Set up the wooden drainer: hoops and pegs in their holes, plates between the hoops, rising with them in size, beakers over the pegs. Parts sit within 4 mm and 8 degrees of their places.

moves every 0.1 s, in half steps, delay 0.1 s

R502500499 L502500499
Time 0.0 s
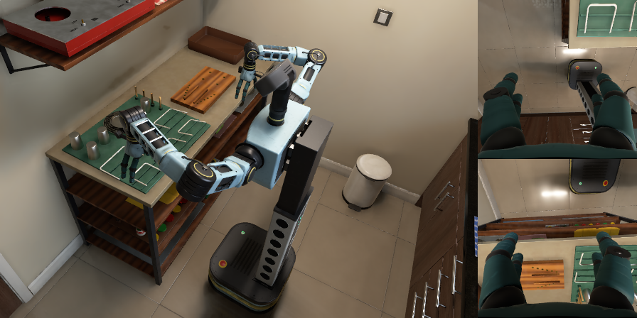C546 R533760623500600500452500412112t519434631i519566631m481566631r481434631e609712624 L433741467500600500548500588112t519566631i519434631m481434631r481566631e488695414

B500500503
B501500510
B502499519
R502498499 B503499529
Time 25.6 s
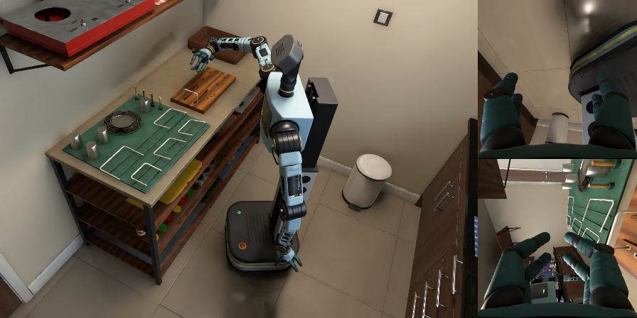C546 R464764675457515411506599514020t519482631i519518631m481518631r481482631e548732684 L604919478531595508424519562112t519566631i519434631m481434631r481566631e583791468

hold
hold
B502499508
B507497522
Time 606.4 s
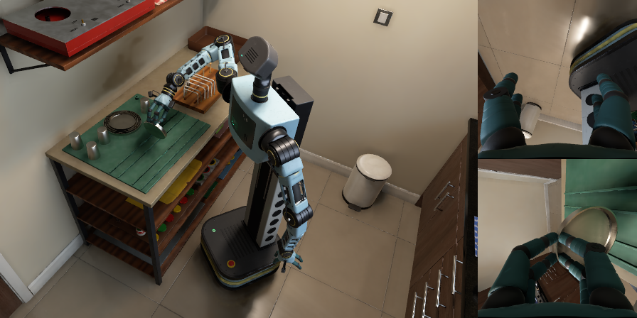C546 R426769561462556427526583550000t519494630i519508631m481508631r481494630e502718651 L601910473525595519406519528112t519566631i519434631m481434631r481566631e585782456

R501498498
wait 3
B499499500
B494497500
B487494500
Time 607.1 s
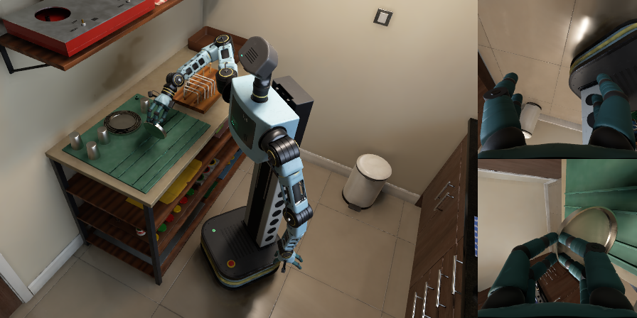C546 R427768561462556427526583550000t519494630i519508631m481508631r481494630e502718652 L602910473525595519406519528112t519566631i519434631m481434631r481566631e586782457

B481491500
B475488500
B468485500
B463482501
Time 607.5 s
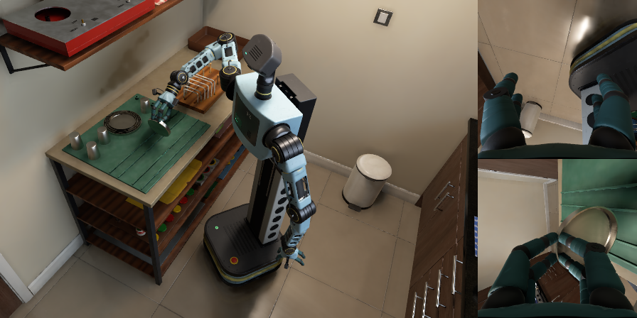C546 R434768570462556427526583550000t519494630i519508631m481508631r481494630e509718661 L609910483525595519406519528112t519566631i519434631m481434631r481566631e593782466

B458479501
B453477500
B449475500
B445473500
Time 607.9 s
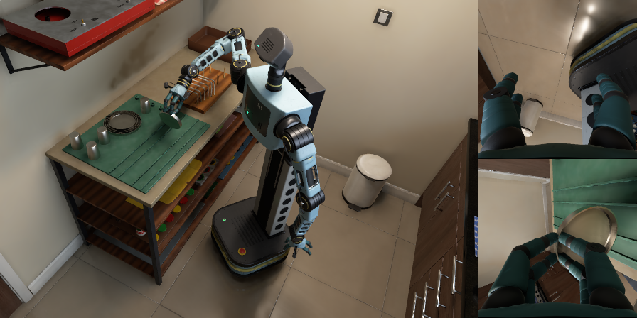C546 R445769586462556427526583550000t519494630i519508631m481508631r481494630e522718679 L621910499525595519406519528112t519566631i519434631m481434631r481566631e606782484

B442471501
B439470501
Rt500511495i500476485r500520489 B438470500
B437469500
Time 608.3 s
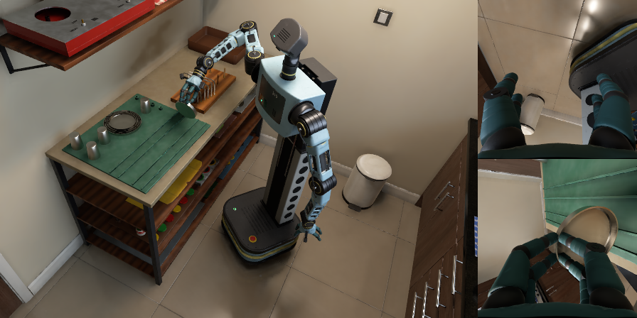C546 R463768609462556427526583550000t519494630i519508631m481508631r481494630e540718703 L638910522525595519406519528112t519566631i519434631m481434631r481566631e624782508

B436469501
B436469501
B437469500
B438469500
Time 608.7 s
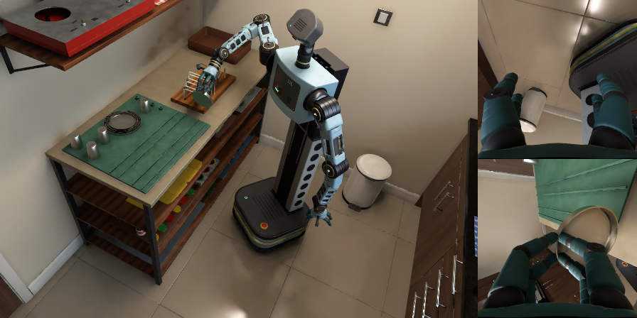C546 R481768634462556426526583550000t519494630i519507631m481508631r481494630e558718728 L657910547525595519406519528112t519566631i519434631m481434631r481566631e642782533

B440471501
B443473501
B447474500
R500500496 B451476500
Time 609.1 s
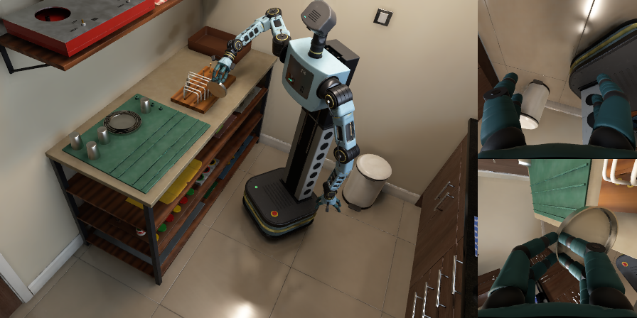C546 R501768660462556426526583550000t519494630i519507631m481508631r481494630e575718751 L676910573525595519406519528112t519566631i519434631m481434631r481566631e659782556

B455478500
B460480500
B466483500
B471486501
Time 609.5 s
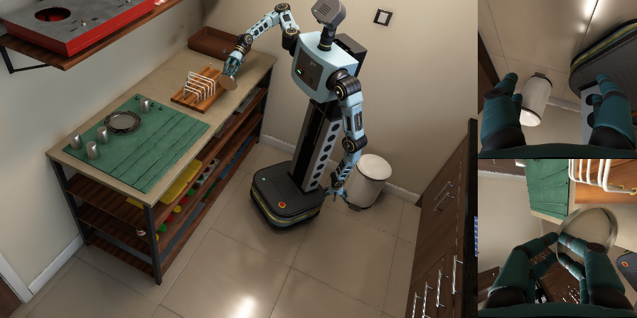C546 R512768676462556426526583550000t519494630i519507631m481508631r481494630e586718767 L688910589525595519406519528112t519566631i519434631m481434631r481566631e671782572

B477489501
B484492500
B491495500
hold
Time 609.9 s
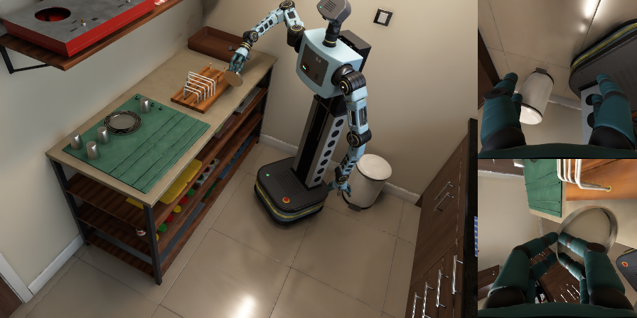C546 R517768683462556426526583550000t519494630i519507631m481508631r481494630e591718774 L693910596525595519406519527112t519566631i519434631m481434631r481566631e676782579

Ri500476484m500482491
hold
hold
hold
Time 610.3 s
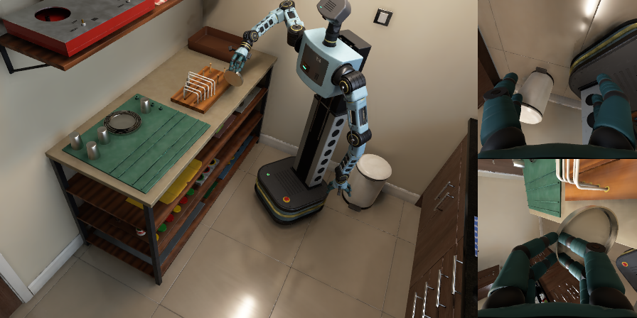C546 R517769682462556426526583550000t519494630i519507630m481508631r481494630e591718773 L692910596525595519406519527112t519566631i519434631m481434631r481566631e676782579

hold
hold
hold
R483490490497500501500 L474502495499496506500
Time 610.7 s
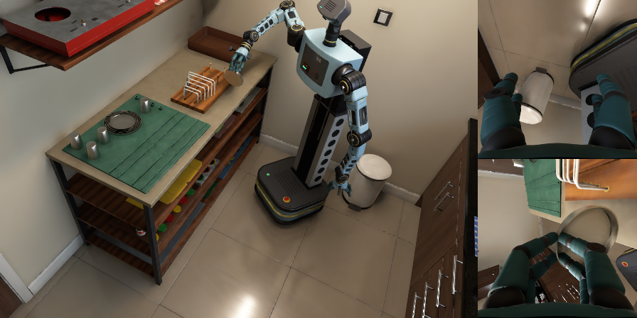C546 R517768682462556426526583550000t519494630i519507630m481508631r481494630e591718774 L692910596525595519406519527112t519566631i519434631m481434631r481566631e676782579

R464480477494500504500 L447506491499492513500
R446464454488498508500 L426506488499490517500
R434452433482498510500 L416506486498490519500
R428444421478498510500 L406504484497490521500
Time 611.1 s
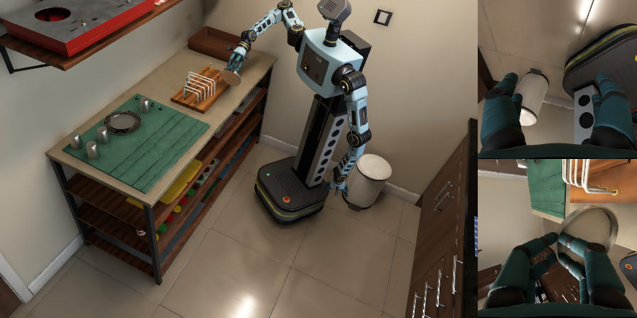C546 R509764676461551423523586546000t519494630i519507630m481508631r481494630e582719772 L682911595517597520403512523112t519566631i519434631m481434631r481566631e675782577

R422442420478498510500 L396502481498488523500
R409450445481498509500 L384498476496486527500
R393460473486500507500 L376496474497486530500
R379470500489500506500 L372490472497486530500
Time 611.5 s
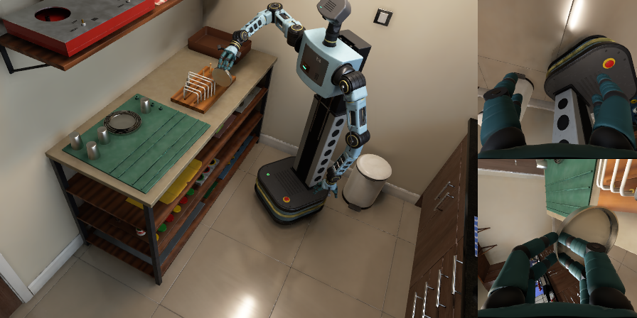C546 R497756667461541418518591537000t519494630i519507630m481508631r481494630e567722767 L666911592504598519401501517112t519566631i519434631m481434631r481566631e673782575

R373476514491500505500 L371486470497486530500
R369478522493500506500 L371480470497486530500
R374482522493500506500 L372476468497488531500
R393496517493502506500 L372472468497488531500
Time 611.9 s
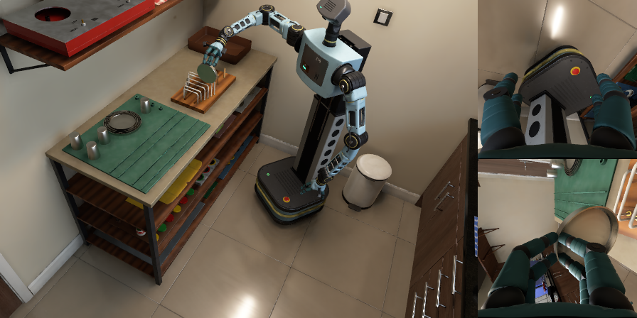C546 R476752669461537416516593533000t519494630i519507630m481508631r481494630e556723760 L644909587486597518402484509112t519566631i519434631m481434631r481566631e670781572

R417514508 L374468467497488531500
R448534498 L377464466497488530500
R472550489 L377460466497488530500
R488546488 L377454466497488531500
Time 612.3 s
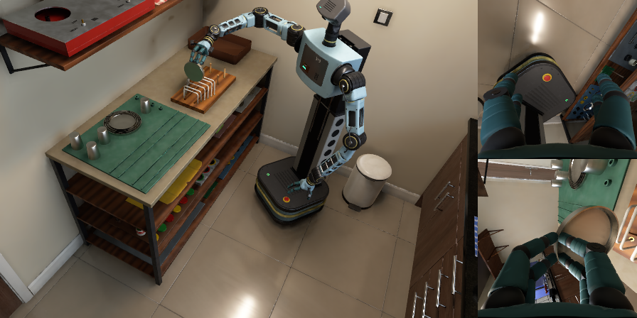C546 R462755670460534415514594530000t519494630i519507630m481508631r481494630e549725754 L622904582469594515405468503112t519566631i519434631m481434631r481566631e668781570

R495534491 L380450465498488532500
R499518497 L382446466498488532500
L384442465499488530500
L385436467499490530500
